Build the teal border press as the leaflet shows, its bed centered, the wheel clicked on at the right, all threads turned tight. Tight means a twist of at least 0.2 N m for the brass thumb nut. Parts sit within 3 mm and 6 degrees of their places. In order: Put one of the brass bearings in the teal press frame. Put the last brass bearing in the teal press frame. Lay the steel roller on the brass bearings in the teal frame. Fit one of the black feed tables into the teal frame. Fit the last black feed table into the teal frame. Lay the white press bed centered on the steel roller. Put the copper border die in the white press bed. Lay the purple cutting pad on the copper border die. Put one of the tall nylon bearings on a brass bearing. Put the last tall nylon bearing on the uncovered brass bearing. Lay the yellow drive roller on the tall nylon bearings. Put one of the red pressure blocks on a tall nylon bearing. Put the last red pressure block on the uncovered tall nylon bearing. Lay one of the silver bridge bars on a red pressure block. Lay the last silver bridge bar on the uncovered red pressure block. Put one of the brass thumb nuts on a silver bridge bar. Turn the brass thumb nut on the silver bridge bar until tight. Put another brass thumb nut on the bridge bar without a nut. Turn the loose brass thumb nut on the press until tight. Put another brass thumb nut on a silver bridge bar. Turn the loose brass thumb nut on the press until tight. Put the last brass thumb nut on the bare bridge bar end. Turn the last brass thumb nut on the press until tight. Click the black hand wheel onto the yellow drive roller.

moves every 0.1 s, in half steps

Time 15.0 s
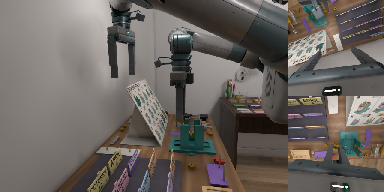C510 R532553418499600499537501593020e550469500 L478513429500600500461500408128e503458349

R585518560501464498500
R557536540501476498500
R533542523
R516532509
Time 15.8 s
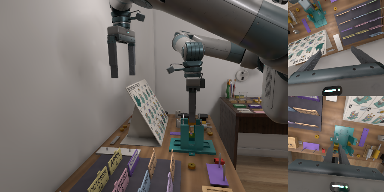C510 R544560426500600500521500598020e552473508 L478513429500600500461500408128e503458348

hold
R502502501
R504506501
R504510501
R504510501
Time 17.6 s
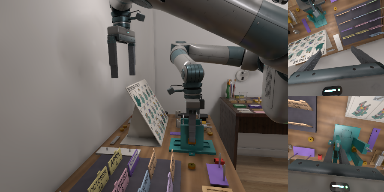C510 R544581426500600500521500598020e548486506 L478513429500600500461500408128e503458348

R502508501
hold
hold
R502500501500500500510
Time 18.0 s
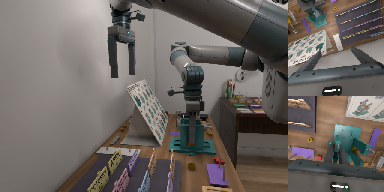C510 R544582426500600500521500598020e548487506 L478513429500600500461500408128e503458348

R502500501500500500508
hold
hold
R504494501
R504478501
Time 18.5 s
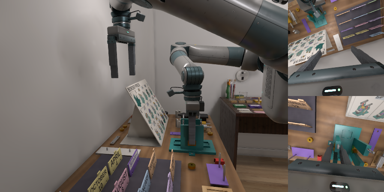C510 R544582426500600500521500598028e548487506 L478513429500600500461500408128e503458348

R504456501
R502424501
R502400504
R507382517e530422526
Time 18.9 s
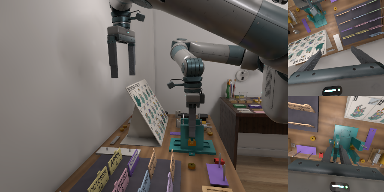C510 R544572426500600500521500598028e550481507 L478513429500600500461500408128e503458348

R512376535500502500500e543416543 L506500502
R519388564500506500500 L518508510
R526408592500510500500 L537520521500498500500
R533434613500512500500 L560536537500496500500
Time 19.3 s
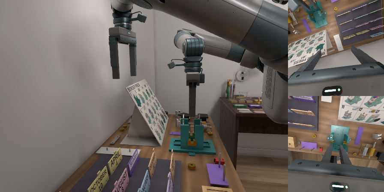C510 R546554434500600500523500597028e558468517 L480514429500600500461500408128e503459349

R535456627500514500500 L580548549
R538470634501514498500e596494621 L596560558500494500500
R537476636501516498500e603500618 L606566562500494500460
R538476634501516498500e612502612 L610568562500494500460
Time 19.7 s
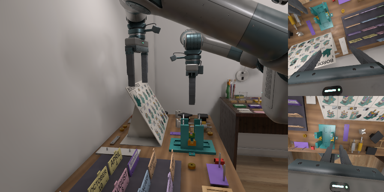C510 R551547456500600499531501595028e573466536 L494524438500600499464499407111e502460354

R538478634501514498500e618510607 L613568562500494500460e497508564
R538478634500514500500e624516602 L613570562501494498460e500510570
R538478634502514501500e629520595 L612570564501494498469
R538478634503516500500e631520585 L612570564501494498500
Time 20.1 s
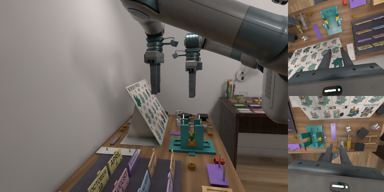C510 R556544475500600499538501593028e594468554 L509534447500600499467499406039e502461365

R538478634503516500500e633526576 L612570564501494498500
R536478633501516498500e632530566 L611570561501494498500
R536476633501514498500e632532556 L611570561501494498500
R536476633503514500500e629532546 L611570561501494498500
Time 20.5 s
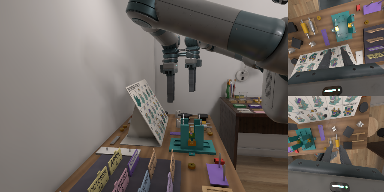C510 R562541500500600499547501588028e616472566 L529547459500600499471499404040e503463380

R536476630503514500500e620536538 L608570561503494500500
R535478625503514500500e611532529 L610570560503494500500
R531480612503514500500 L610570560502494501500
R525484590503510500500 L610570560500494500500
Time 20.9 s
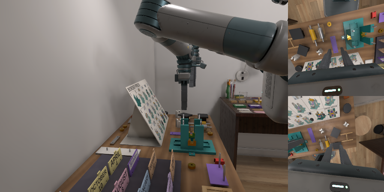C510 R567538519500600499553501585028e636478571 L545558469500600500474500403040e508467398

R519488567503508500500 L608570561501494498500
R510492539 L604566558501494498500
R506494516 L594562551503494500500
L571554535
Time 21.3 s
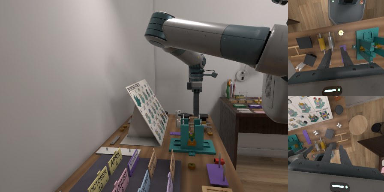C510 R570536530500600500556500583028e642480573 L564570480500600499478499402040e516474416

R501496498500500500500 L546548522
L522532510
L509516504
hold
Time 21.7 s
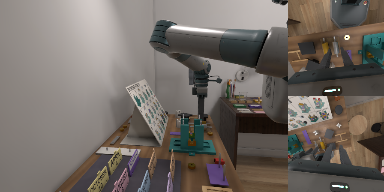C510 R570536530500600500556500583028e642480573 L570577483500600500479500402040e519478422

hold
R502498497
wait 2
R501498496
R500498493 L501496496
hold
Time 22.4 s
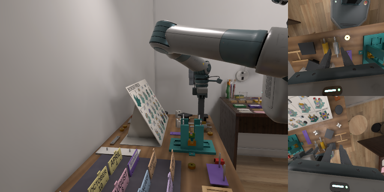C510 R570536530500600500556500583028e642480573 L570577483500600500479500402040e519478422

L501496496
hold
hold
L502514497
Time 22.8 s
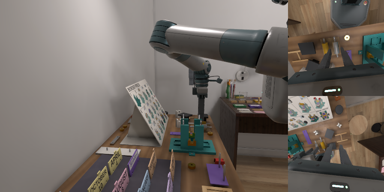C510 R570536530500600500556500583028e642480573 L570577483500600500479500402040e519478422

L502530497498500499500
L504546498e504528515
L501550498
L501548498
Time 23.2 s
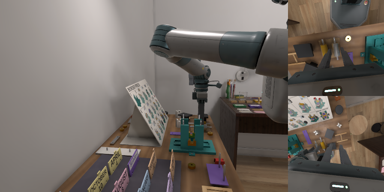C510 R570536530500600500556500583028e642480573 L570583483500600499479499402040e519482424

L502542497
L502528497
hold
hold
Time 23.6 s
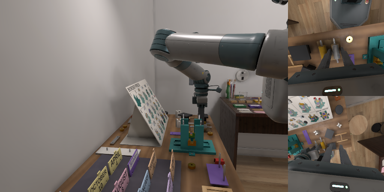C510 R570536530500600500556500583028e642480573 L570589483500600499479499402040e519485425

hold
L501498498500500500460
hold
hold
hold
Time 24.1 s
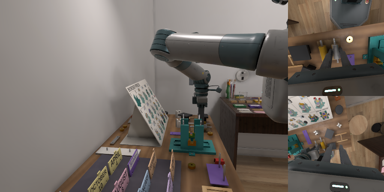C510 R570536530500600500556500583028e642480573 L570589483500600499479499402029e519485425

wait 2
L501478496
L501454496
L497418490502508501500
R501496496 L492394480502518501500
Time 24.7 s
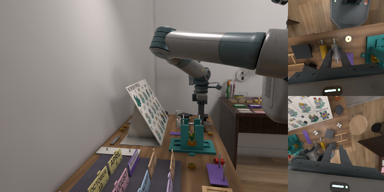C510 R570536530500600500556500583028e642480573 L570585483500600499479499402029e519482424

L481380460502536501500
L470382438500556500500
L458396414500578500500
L447412397500596500500e447464387
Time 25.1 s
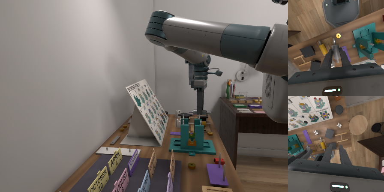C510 R570536530500600500556500583028e642480572 L567567476500600500458500409029e514471412

L443426387500606500500e445476376
L440436380499612502500e447486370
L441442378499612502500e450496365
L442448381499612502500e455506366
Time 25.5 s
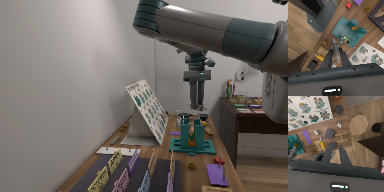C510 R570536530500600500556500583028e642480573 L556554456500600501411500455029e505468391

L444470388499604502500e461520375
L451494400497594500500e466532388
L462526422497572500500e473544420
L475548446497550500500e476550447
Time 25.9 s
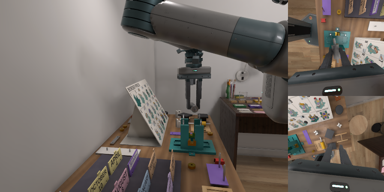C510 R570536529500600500556500583028e642480573 L548552440500600500400500507029e499472372

L486558468500530500500e484550474
L494560484500516500500e487548491
L499558492e490542500
L501556496
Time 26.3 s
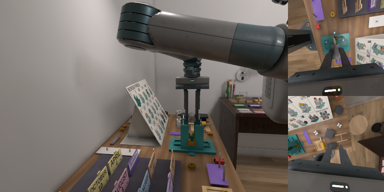C510 R570536530500600500557500583028e642480573 L546562436500600499402500521029e496480369

L501556496
L502556497
L502552497
L502544497
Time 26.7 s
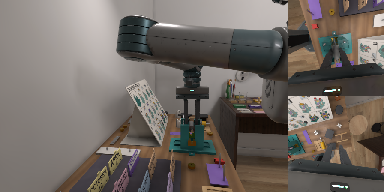C510 R570536530500600500556500583028e642480573 L546570436500600499402500521029e495487370

L501528498
L501514498
hold
hold
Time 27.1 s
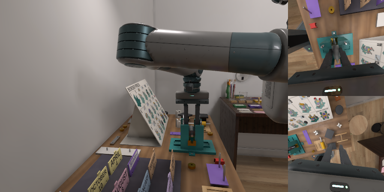C510 R570536530500600500556500583028e642480573 L546576436500600499402500521029e495490371

hold
L502502497
L501506496500502500500
L501510496
L501512496
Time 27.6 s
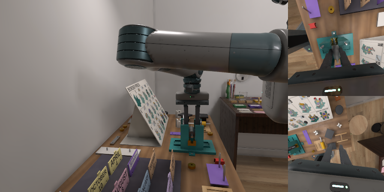C510 R570536530500600500556500583028e642480573 L546577436500600499402500521029e495491371

L502516497
L502518497
L501520498
L501518498
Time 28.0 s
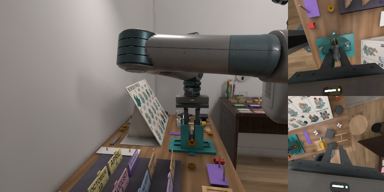C510 R570536530500600500556500583028e642480573 L546580436500600499402500522029e495494371

hold
L502504497
hold
hold
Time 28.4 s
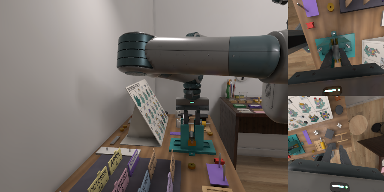C510 R570536530500600500556500583028e642480573 L546582436500600499402500522029e494495371

hold
L500498497500500500510
L501498498500500500508
hold
L501500498
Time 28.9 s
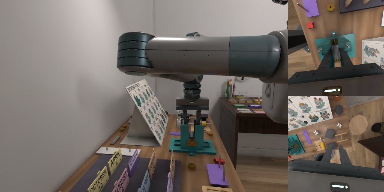C510 R570536530500600500556500583028e642480573 L546582436500600499402500522037e495495371

R499508494500502500500 L500490497
R492526490500506500500 L500472497
R483552483500510500539 L498442496500498500500e505456493
R474580474500516500500 L493414495500494500500e508434486
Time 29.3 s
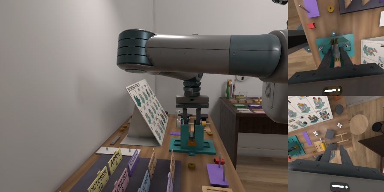C510 R569539529500600500559500581049e641481573 L546579436500600499402500521037e495492371

R467602470502520501500 L476396496500486500500e509420470
R462616466502524501500 L456390493500476500500
R461620465502524501500e438532498 L429396490500462500500
R461616465499524502500 L404412487500448500500
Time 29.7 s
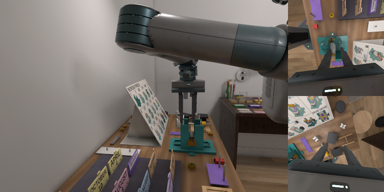C510 R563557524500600500568500573067e632486573 L539562435500600499400500510037e496480364

R469600471499518502500 L388430482500438500500
R481580479499512502500 L378444483500434500500
R491552489 L373452482502430501500e506484439
R497528493 L371456483502430501500e508482447
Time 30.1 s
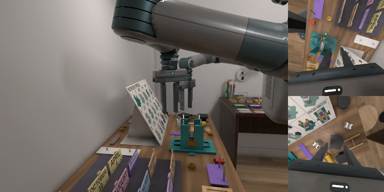C510 R559572520500600500574500567067e625491572 L520551433501600499403501474037e497475352

L369458481500430503500
L368456483499430502500
L369458481499430502500
L369458481500428500500
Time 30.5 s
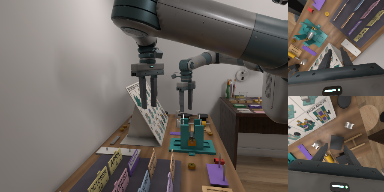C510 R559574520500600500574500567067e625492572 L499545430501600499421500438037e498473346

L369458481500428503500e504486498
L371456483500430503500e504484508
L375458483500432503500e503484517
L383462486500436503500
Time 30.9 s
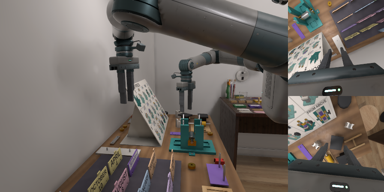C510 R558574520500600500574500567067e625492572 L477538428501600500452500412037e499471345

L399466488500446503500
L422474489500458503500
L450482492499472502500
L473490496
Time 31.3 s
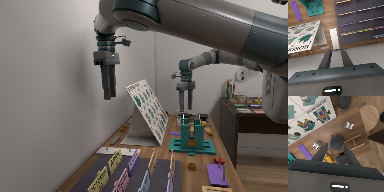C510 R558574520500600500574500567067e625492572 L464534426501600500475500403037e499470349

hold
hold
hold
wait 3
L504498498
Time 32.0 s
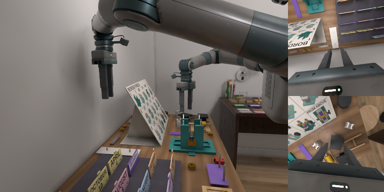C510 R558574520500600500574500567067e625492572 L461533426500600499479499402037e499470350

hold
hold
hold
R501510498500502500500
R500524500
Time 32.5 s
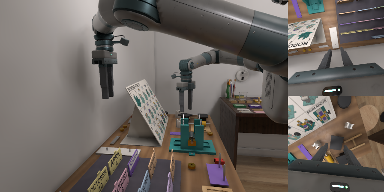C510 R558574520500600500574500567067e625492572 L461533426500600499479499402037e499469350

R500538500
R500544500
R503542500
R503534500
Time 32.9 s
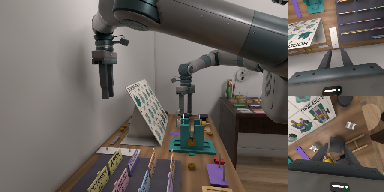C510 R558581520500600499575500566067e624495572 L461533426500600499479499402037e499469350

R504522498
hold
hold
R501498498
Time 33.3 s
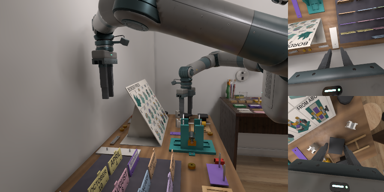C510 R558584520500600500575500566067e624497572 L462533426500600499479499402037e499469350

R501498498500500500460
R501498498500500500460
R501498498500500500460
R501498498500502500490
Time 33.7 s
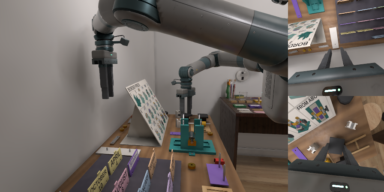C510 R558584520500600499575500566057e624497572 L461533426500600499479499402037e499469350

R501498498500502500490
R501498498500500500490
hold
hold
hold
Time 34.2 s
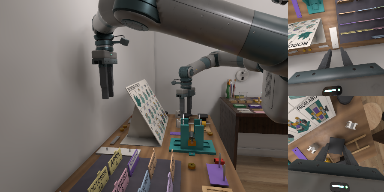C510 R558584520500600499575500566057e624497572 L461533426500600499479499402037e499469350

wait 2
R500478497502502501500
R499454494502504501500e495474497
R490422483500516500500e484456491
R478404465500532500500
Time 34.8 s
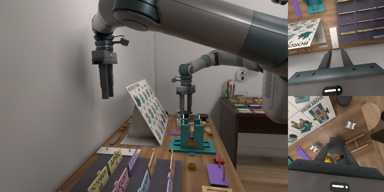C510 R558578520499600500577501564057e623494572 L462533426500600499479499402037e499470350

R459408437500558500500
R443424411501582498500
R431446393501600498500
R427462385500610500500e367458439
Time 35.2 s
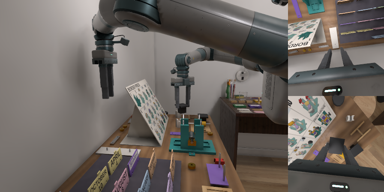C510 R551566510500600500593500536057e610486567 L462533426500600499479499402037e499470350

R423468383499614502500e368460427
R423472383499614502500e374462422
R424474381499614502500e380466416
R424474381499614502500e387470411
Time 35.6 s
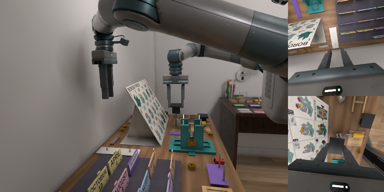C510 R539561492501600500597499474057e589479554 L461533426500600499479499402037e499469349

R427474381499614502500e394466404
R434474378499616502500
R453474372500614500500
R476476366500614500500
